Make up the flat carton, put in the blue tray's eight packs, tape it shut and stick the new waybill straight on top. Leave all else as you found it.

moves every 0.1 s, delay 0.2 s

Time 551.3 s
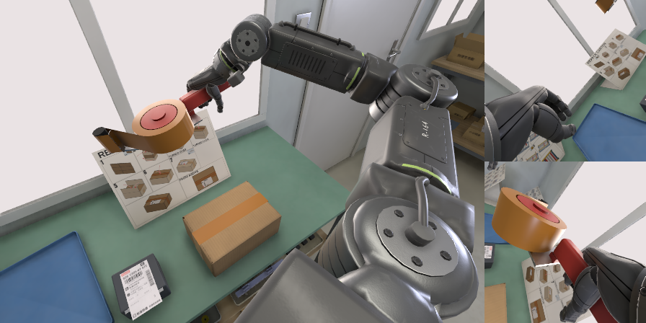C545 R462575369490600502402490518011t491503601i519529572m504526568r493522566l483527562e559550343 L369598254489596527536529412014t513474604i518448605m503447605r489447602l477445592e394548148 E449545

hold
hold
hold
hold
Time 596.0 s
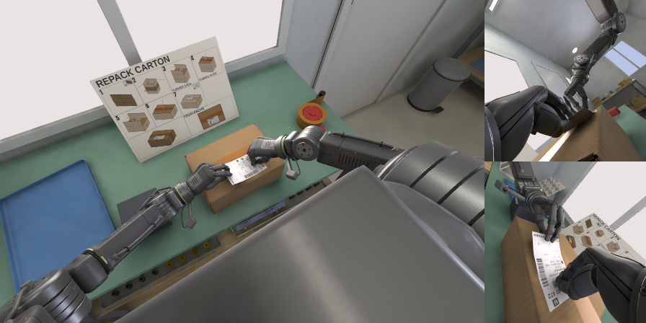C560 R505656340480598508409479535000t511536602i519540605m503541605r490542602l477544592e592594291 L484653328571553546460585465000t512466604i520457604m505455605r492465548l482466543e416609246 E468560

R489502492t506529480
R486502491t506527482i499485491
R488502491t506526482
R491502494t506526482
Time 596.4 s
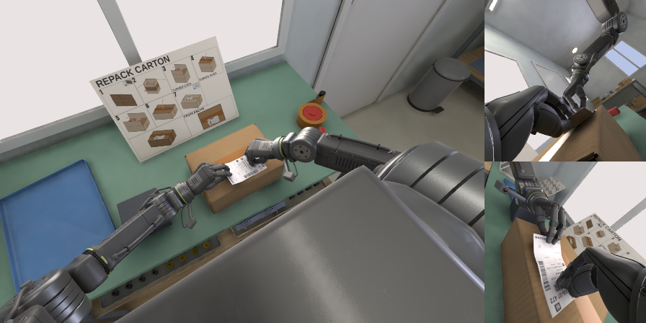C560 R502656339480598508409479535000t511543600i517537603m503541604r490542602l477544592e591595290 L484653328571553546460585465000t512466604i520457604m505455605r492465548l482466543e416609246 E468560

Rt507527482i498484491
Rt506525482i499485492
Rt504519488i500490495m500493497
Rt502511492i501494497m500495498 Lt502494498
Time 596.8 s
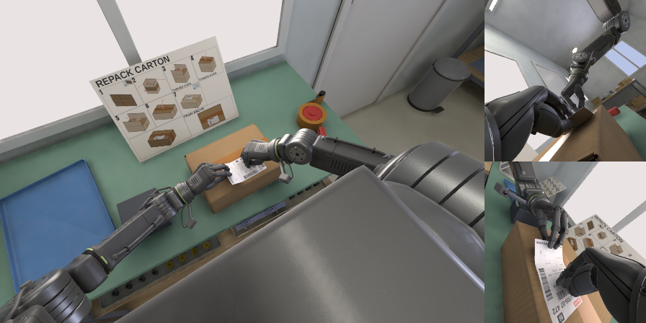C560 R500656338480598508409479535000t512543600i517537603m504541604r490542602l477544592e590598288 L484653328571553546460585465000t512466604i520457604m505455605r492465548l482466543e416609246 E468560

Rt500503497i502499500m500498500
Rt499495500i503503501m501500501 Li499502500
Rt498494501i500505502 Lt500497499i500501500m500501499
Lt499500500i500500499m500499500
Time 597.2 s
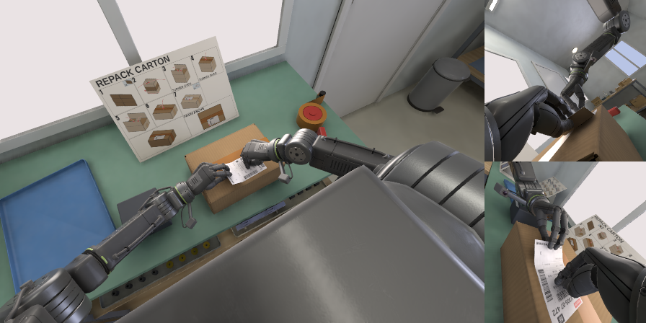C560 R500656338480598508409479535000t512543600i520536603m503540604r490542602l477544592e590598288 L484653328571553546460585465000t513466604i520457604m505455605r492465548l482466543e417609246 E468560

Rt498496501i501503501 Lt499501500i500499499
Lt500502500i500498500m500498500
Rt497496500i502503501 Lt500503500i500497500m500497500
Lt500504500i500495500m500496500
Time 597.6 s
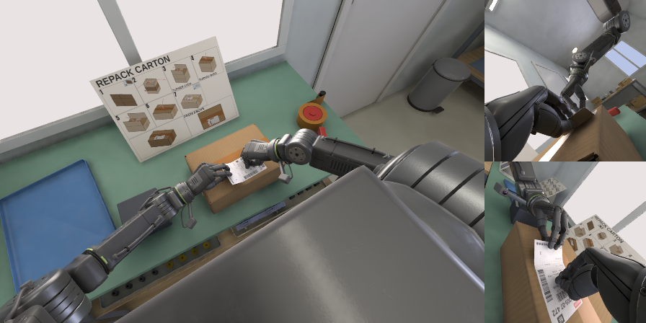C560 R500656338480598508409479535000t512540600i520538604m503540604r490542602l477544592e590598288 L484653328571553546460585465000t512467604i520456604m505455605r492465548l482466543e417609246 E468560

Ri502504501 Lt500507500i500493500m500494500r500500502l500501502
Lt500508500i500494501m500495500l500501505
Rt496496501 Lt500507500i500496501r500501505l500501504
Lt501505500i500498501
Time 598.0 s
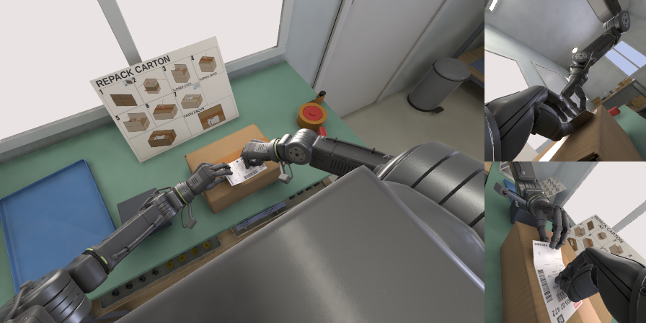C560 R500656338480598508409479535000t512540599i520538604m503540604r490542602l477544592e590598288 L484653328571553546460585465011t512473604i520450604m505449605r492465549l482466544e417609246 E468560

Lt501503500m500499500r500501504l500500501
Ri502505502 Li500499500l500500501
Ri503505502 Ll501500502
Rt496496500 L499499498t501501501
Rt495496500 L496499496
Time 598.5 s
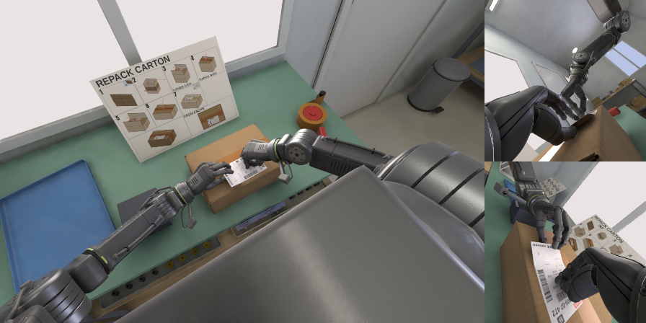C560 R500656338480598508409479535000t512539599i520538604m503540604r490542602l477544592e590598288 L484653328571553546460585465018t512477604i520447605m505447605r492466555l482467548e417609246 E468560

L492499494
L488499492t501500500
R500503497 L485499491
L484500490t500499500
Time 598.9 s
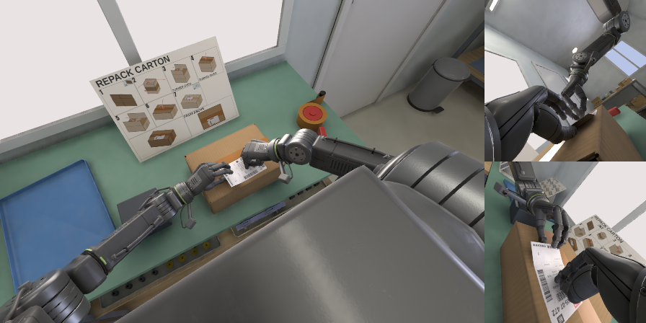C560 R500656338480598508409479535000t512539598i521539605m503539604r490542602l477544592e590598288 L483653327571553546460585465018t513478605i520446605m505447605r492466555l482467550e415609245 E468560

L484499490t500498500
L483493489
L482485489
L481475488
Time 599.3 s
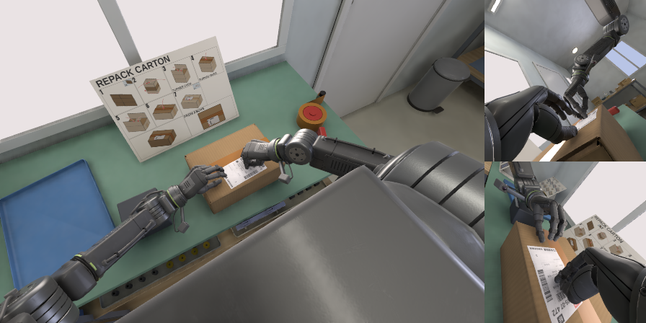C560 R500656338480598508409479535000t512538598i521539605m503539604r490542602l477544592e590598288 L479653325571553546460585465018t513477605i520446605m505447605r492466555l482467550e412609243 E468560

L481468488
Rt496497501 L484471490
Rm500501501
hold
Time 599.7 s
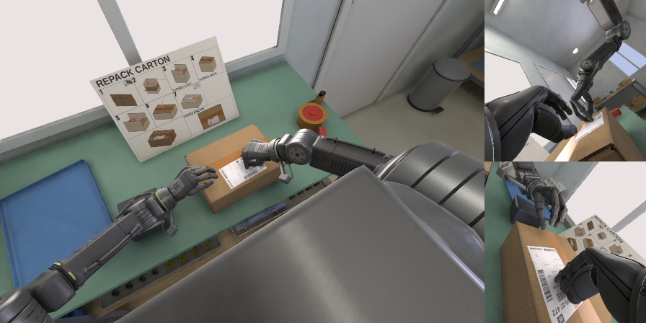C560 R500656338480598508409479535000t512538598i521539605m503539604r490542602l477544592e590598288 L473647322571553546459584465016t513476605i520446605m505447605r492466555l482467550e404606238 E468560

L499497498
hold
hold
R493503494 L489492493t499504500i500495500m500495500
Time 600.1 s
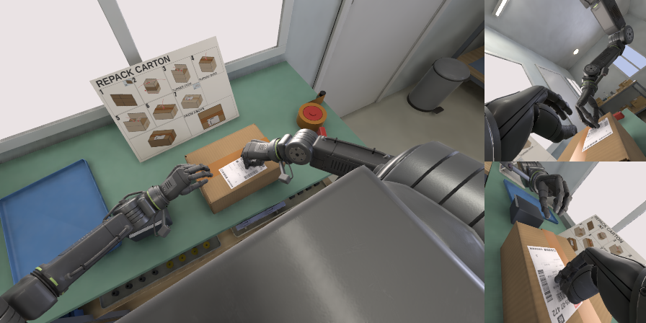C560 R500656338480598508409479535000t512538598i521539605m503539604r490542602l477544592e590598288 L470642321571553546460585465016t513476605i520446605m505447605r492466555l482467550e400604236 E468560

R486503490 L479484487t499510500i500490500m500490500
R480503487 L469477482t500515500i500485500m500485500
R477503486 L466474480t500513500i500487500m500487500
R476503486i501503501 L465473479
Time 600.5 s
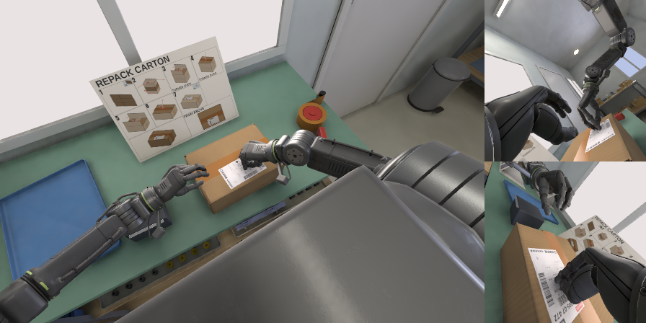C560 R498656336480598508409479535000t512538598i521539605m503538603r490542602l477544592e588599288 L467640318571553546459584465029t512481605i520440605m505440605r492466555l482467550e397602234 E468560

R476503487 L467474480
R476503487 L470476482
R477502487 L475481485
R478499488 L483487490
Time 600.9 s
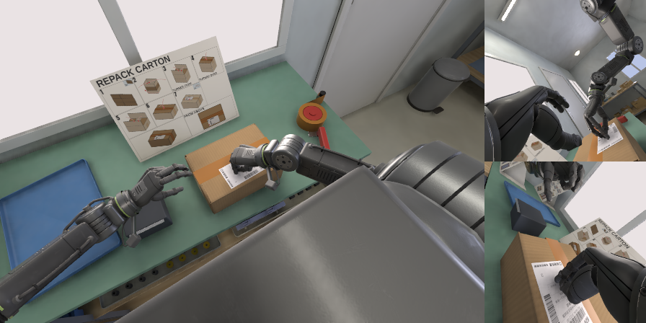C560 R490656333480598508409479535000t512538598i521539605m503538603r490542602l477544592e583606285 L455630312571553546459584465050t513492605i520430605m505429605r492466555l482467550e387594226 E468560

R480493489
R485481491
R490470493
R495472496i499500500
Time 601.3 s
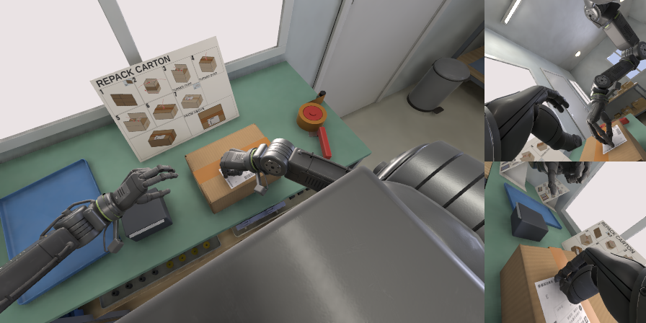C560 R484655330481598508408479535000t512538598i522542606m503538604r490542602l477544592e579610283 L451627310571553546460585465050t513492605i520429605m505429605r492466555l482467550e385591223 E468560

Ri498499500
Rt495498501
R500498499i498498499
hold
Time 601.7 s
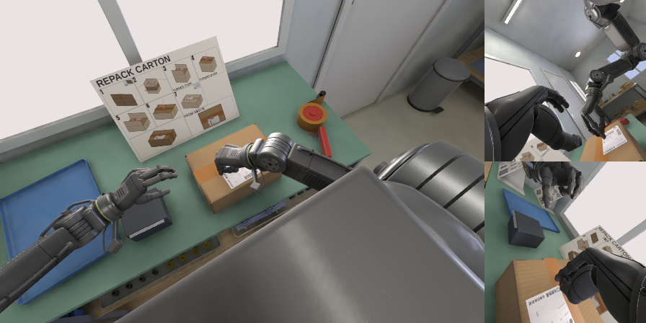C560 R482648328481598508409479535000t512538599i521542606m503539604r490542602l477544592e578610283 L451627310571553546460585465050t513492605i520429605m505429605r492466555l482467550e384591222 E468560

hold
R516488514501505503500t495496501i500502501m500504501r500503501l500502501
R532475530502509505500t495485503i502512503m499515503r500509501l498511502e523484501
R546465543503513507500t495474502i502526504m499525503r500523501l499522501
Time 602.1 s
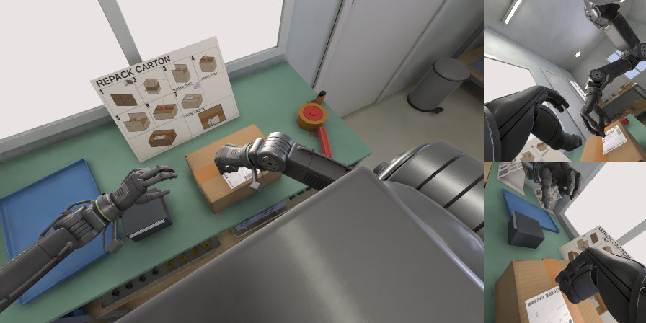C560 R482647328481598508409479535000t512537599i520541605m503539604r490542602l477544592e578610283 L451627310571553546460585465050t513492605i520429605m505429605r492466555l482467550e384591222 E468560

R548463546503514507500t496471501i501525502m499524501r500525500l501525499
R536473534t500480500i499519500m501515499r500518499
R520484519502506503500t501491500i498510497m501511498r500509499l502509499
Rt503498501i498505498r500504499
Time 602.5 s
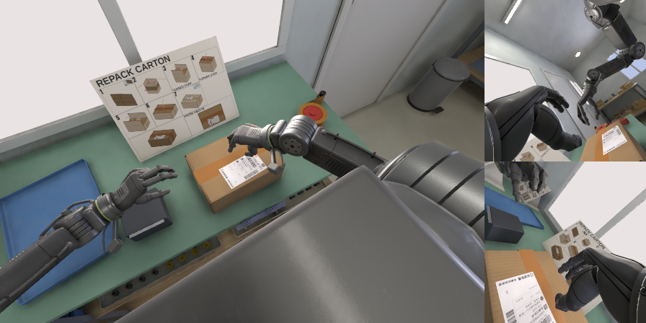C560 R495637341475596513415472546038t507512602i521564609m502563606r489565603l476567593e586604284 L451627310571553546460585465050t513492605i520429605m505429605r492466555l482467550e384591222 E468560

Rl500501500
Rt502500501i499501499
Rt502500501
hold
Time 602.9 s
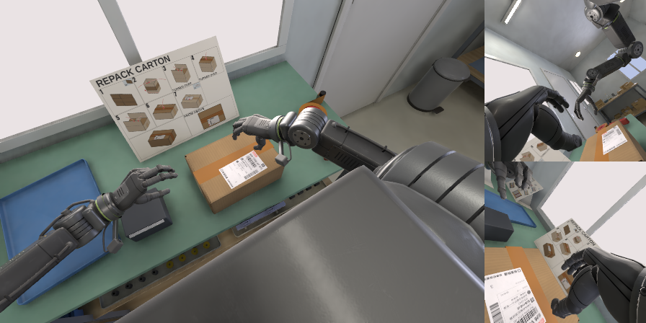C560 R498635344474595515418470548050t509508602i519571606m503571605r489571602l477572592e589601284 L451627310571553546460585465050t513492605i520429605m505429605r492466555l482467550e384591222 E468560

Ri499500500
R501500499t501500501
hold
hold
Rt501501501
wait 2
R520487499 L497493489
R539474498 L493487479
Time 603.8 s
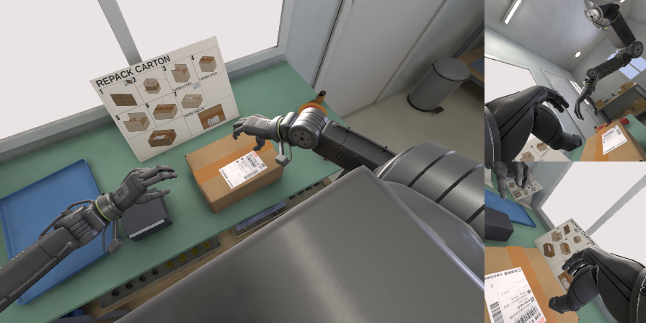C560 R498635344474595515418470548050t512508605i518571606m503571605r489571602l477573592e589601284 L451627310571553546460585465050t513492605i520429605m505429605r492466555l482467550e384591222 E468560

R555462498e545446490 L490481471
R559458496 L489479468
R559457497e533453474 L489478467
R556459498500500499500e520473465 L488480469
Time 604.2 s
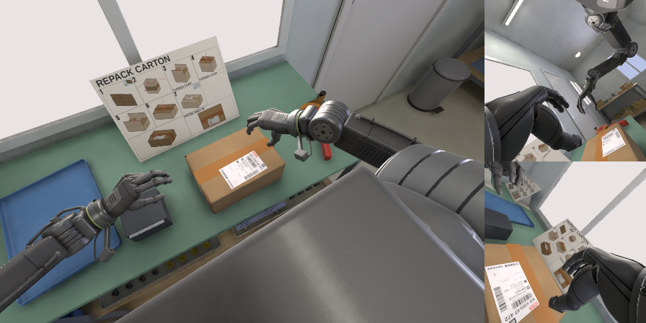C560 R510627344474595515418470548050t512508605i518571606m503571605r489571602l477573592e598592282 L449623304571553546460585465050t513492605i520429605m505429605r492466555l482467550e382589217 E468560

R541470499e509490470 L491485478
R524482499 L495492487
hold
hold
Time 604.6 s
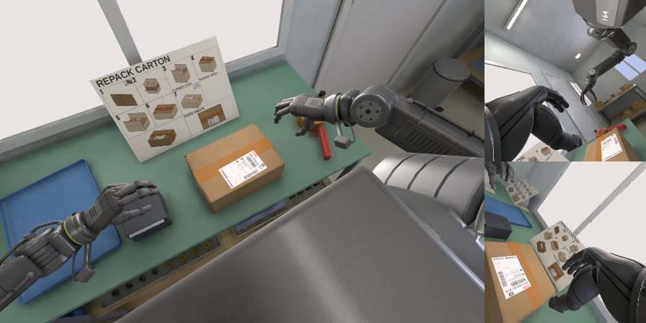C560 R526616344474595515418470548050t512508605i518571606m503571605r489571602l477573592e606581273 L445618296571553546459585465050t513492605i520429605m505429605r492466555l482467550e378583209 E468560

hold
hold
hold
hold
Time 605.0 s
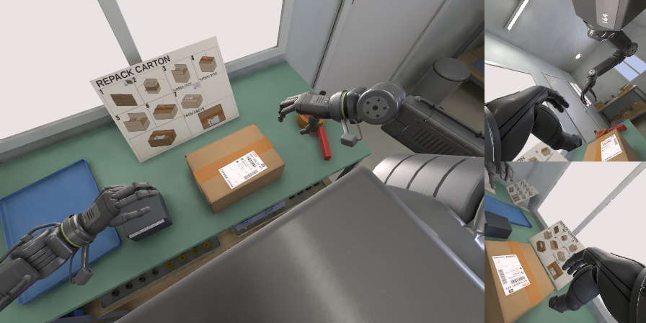C560 R527615344475596515418471548050t512508605i518571606m503571605r489571602l477573592e606581271 L445617295571553546460585465050t513492605i520429605m505429605r492466555l482467550e378582207 E468560

hold
hold
hold
L500499499
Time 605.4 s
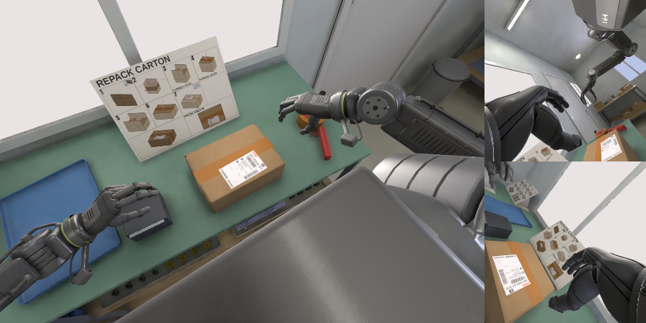C560 R527615344475596515418471548050t512508605i518571606m503571605r489571602l477573592e606581271 L445617295571553546460585465050t513492605i520429605m505429605r492466555l482467550e378582208 E468560

hold
hold
hold
hold
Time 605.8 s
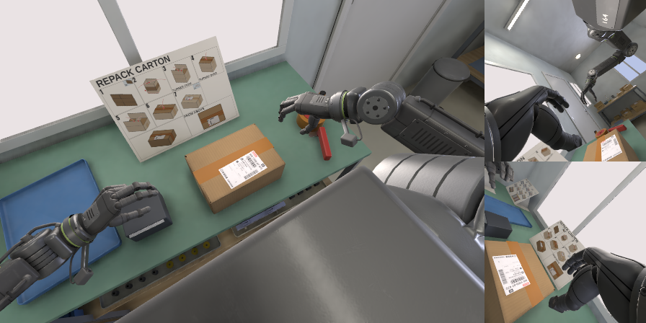C560 R527615344475596515418471548050t512508605i518571606m503571605r489571602l477573592e606581271 L445617295571553546460585465050t513492605i520429605m505429605r492466555l482467550e378582208 E468560

hold
hold
hold
hold
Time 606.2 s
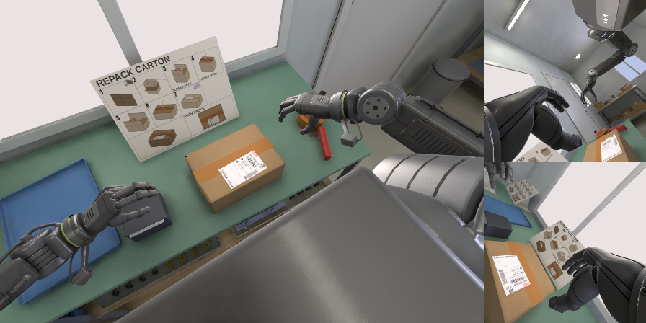C560 R527615344475596515418471548050t512508605i518571606m503571605r489571602l477573592e606581271 L445617295571553546460585465050t513492605i520429605m505429605r492466555l482467550e378582208 E468560

done
